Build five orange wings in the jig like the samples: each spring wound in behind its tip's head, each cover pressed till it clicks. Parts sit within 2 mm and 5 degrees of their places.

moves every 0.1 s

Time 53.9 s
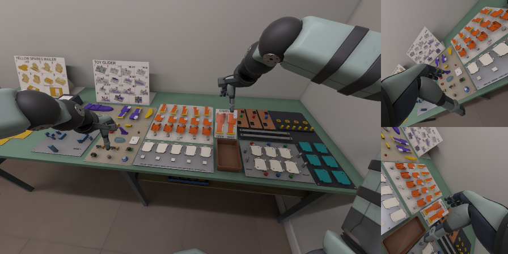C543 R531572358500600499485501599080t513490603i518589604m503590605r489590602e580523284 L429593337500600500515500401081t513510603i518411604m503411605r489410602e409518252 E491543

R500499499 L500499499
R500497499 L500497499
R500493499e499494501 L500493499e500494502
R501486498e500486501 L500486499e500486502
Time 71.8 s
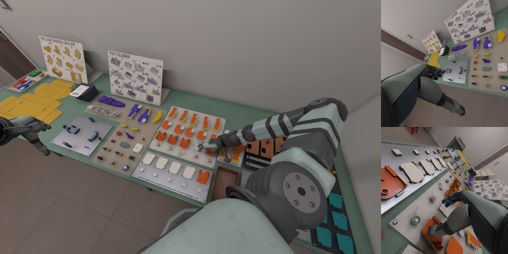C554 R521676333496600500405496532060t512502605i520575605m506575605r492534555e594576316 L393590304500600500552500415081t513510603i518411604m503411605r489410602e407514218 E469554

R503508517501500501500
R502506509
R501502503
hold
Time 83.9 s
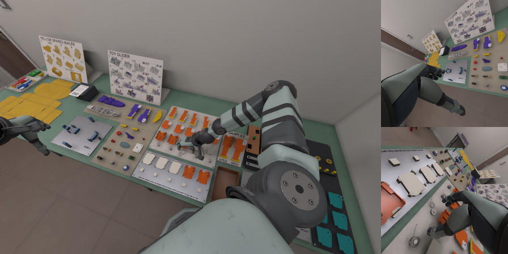C554 R493675338500600499405501533066t512500604i520578605m505579605r492534555e567575333 L393589304500600500552500415081t513510603i518411604m503411605r489410602e408514218 E469554

R495505537
R496507528
R497508520
R499507511
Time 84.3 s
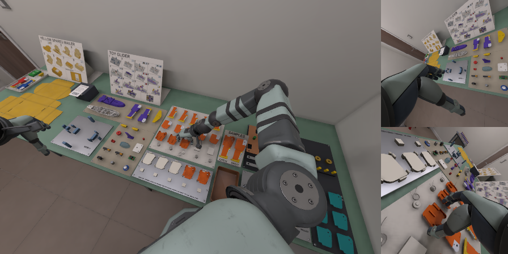C554 R492677350500600499405501532066t512500604i520578605m505579605r492534555e562575334 L393589304500600500552500415081t513510603i518411604m503411605r489410602e408514218 E469554

R500504504
R500501501
hold
hold
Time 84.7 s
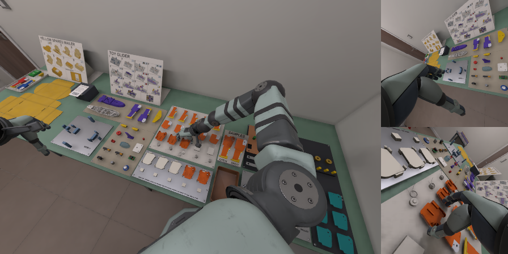C554 R491679352500600499405501532066t512500604i520578605m505579605r492534555e561576335 L393589304500600500552500415081t513510603i518411604m503411605r489410602e408514218 E469554

hold
hold
R500506499499500500500t500505500i500497500m500497500
R499512499t500507500i500495500m500495500
R499512498
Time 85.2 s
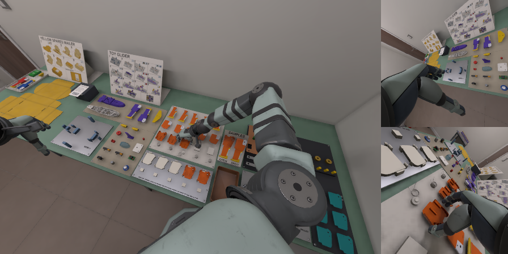C554 R491682352500600498405501532058t512505604i520575605m505575605r492534555e559578335 L393589304500600500552500415081t513510603i518411604m503411605r489410602e408514218 E469554

R500508499t500506500i500495500m500495500
R501504499t500506500i500495500m500495500
Ri500495500m500495500
R500500499t500500501i500495500m500495500
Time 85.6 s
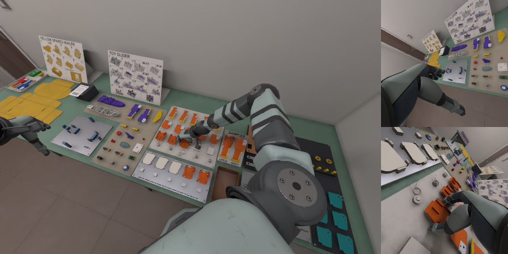C554 R491684352500600498405501532049t512508604i520570605m505571605r492534555e558580335 L393589304500600500552500415081t513510603i518411604m503411605r489410602e408514218 E469554

Rt501504500i500499500m500499500
Rt501511500i500497500m500497500r500500499
Rt501517498i499496500m500496499r500500497
Rt501516498i499494500m500494499
Rt501516498i499492499m500492498
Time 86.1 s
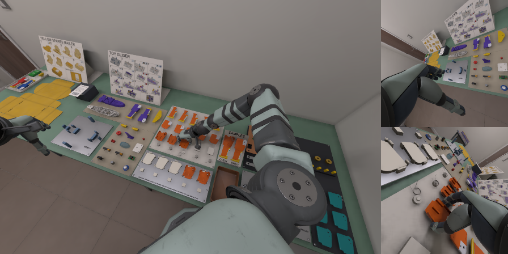C554 R491684352500600498405501532047t513511605i520571606m505571605r492534553e558580335 L393589304500600500552500415081t513510603i518411604m503411605r489410602e408514218 E469554

Rt501514498r500500498
R500499499r500500498
R500495499r500500498
R500490498
R499482495t500515498i500493500r500500498
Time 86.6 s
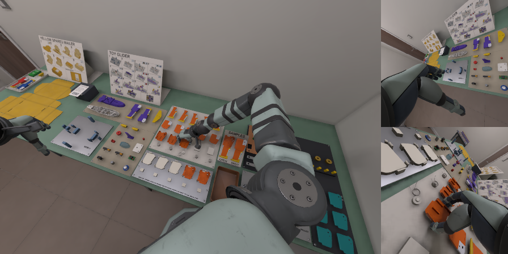C554 R491682352500600498405501532047t513510604i520570605m505570605r492534550e559578335 L393589304500600500552500415081t513510603i518411604m503411605r489410602e408514218 E469554

R497478489
R492484474e505494499
R486493459r500501498
R483498450
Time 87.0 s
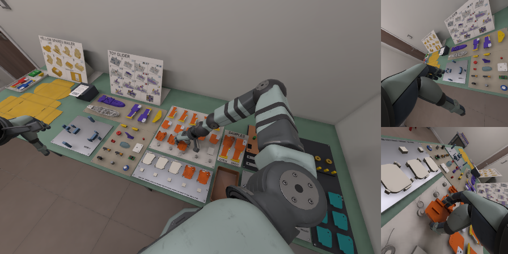C554 R488676342500600498405501532047t512510604i520570605m506570605r492534548e561575335 L393589304500600500552500415081t513510603i518411604m503411605r489410602e408514218 E469554

R482499449
R483501451
R485502455t501515498r499501499
R488504465
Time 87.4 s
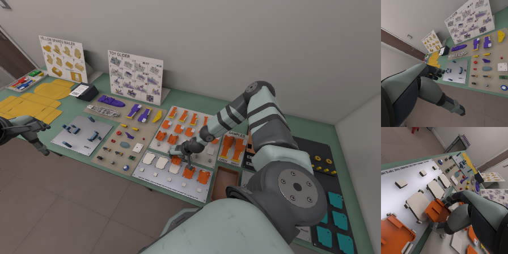C554 R482676325500600498405501532047t512510604i520570605m506570605r492535547e553578336 L393589304500600500552500415081t513510603i518411604m503411605r489410602e408514218 E469554

R492507474
R496507485e493513499
R498504491e498509499
Re499502500
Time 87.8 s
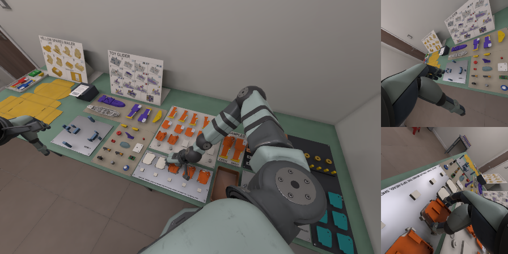C554 R479679315500600498405501532047t512510604i520570605m506570605r491536546e550583336 L393589304500600500552500415081t513510603i518411604m503411605r489410602e408514218 E469554

R500500499500499501500
hold
hold
hold
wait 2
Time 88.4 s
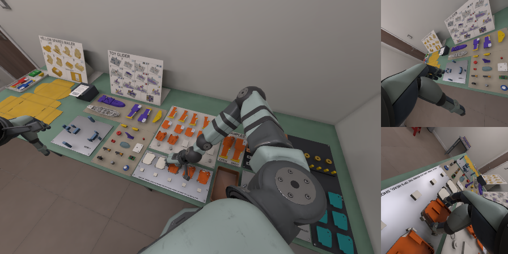C554 R478679315500600498405500531047t512510604i520570605m506570605r491536546e550583336 L393589304500600500552500415081t513510603i518411604m503411605r489410602e408514218 E469554

R502503499499503500500
R503506499498505499500
R503506499
R501505499t502515498m499493499
